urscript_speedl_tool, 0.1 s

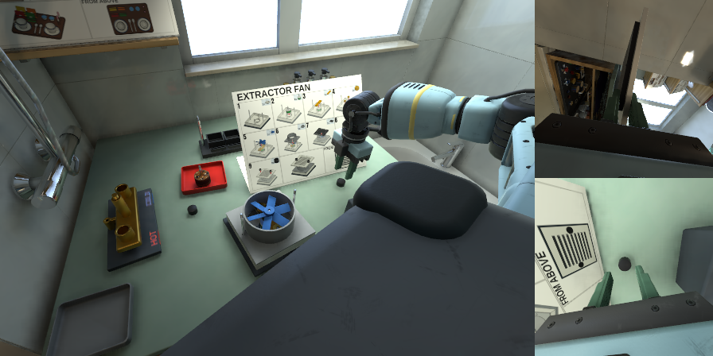R 235 497 560, 0 100 0, 44 0 -90, 40. L -416 533 -183, -16 0 99, -1 -100 0, 16. Base. Head -39 43. Camera 556, 0 69 73, 100 0 0

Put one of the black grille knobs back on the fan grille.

speedl(in_tool([-0.005, 0.009, 0.060, 0.00, 0.00, -0.17]), a=5) # right
rq_move(162) # right
speedl(in_tool([0.000, 0.000, 0.000, 0.00, 0.00, 0.00]), a=5) # left
rq_move(255) # left
set_base([0.000, 0.000, 0.00])
set_head([0.00, 0.00])
